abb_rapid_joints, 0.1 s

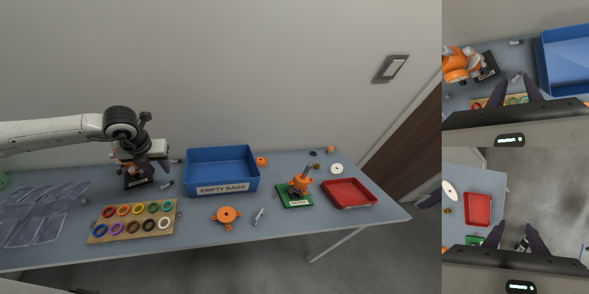R joints 128 75 -123 98 -80 92 91, 421 -450 177, 0 0 -100, -94 -34 0, 58. L joints 94 69 -98 122 -108 81 74, 453 321 109, 29 10 -95, 32 -95 0, 44. Torso joints 345. Base. Head 13 40. Camera 153 19 524, 75 17 -64, 23 -97 0
T_ROB_R: MoveAbsJ [127.9,74.8,-123.4,98.0,-80.4,92.3,90.5], vmax, fine, tool0;
T_ROB_R: g_MoveTo 58.0;
T_ROB_L: MoveAbsJ [94.0,68.7,-97.5,121.8,-108.1,80.5,74.0], vmax, fine, tool0;
T_ROB_L: g_MoveTo 44.1;
Set_torso [345.4];
Set_base [0.0,0.0,0.0];
Set_head [13.2,40.1];

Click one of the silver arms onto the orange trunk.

T_ROB_L: MoveAbsJ [92.9,64.1,-96.5,119.0,-107.3,85.7,90.6], vmax, fine, tool0;
T_ROB_L: g_MoveTo 78.1;
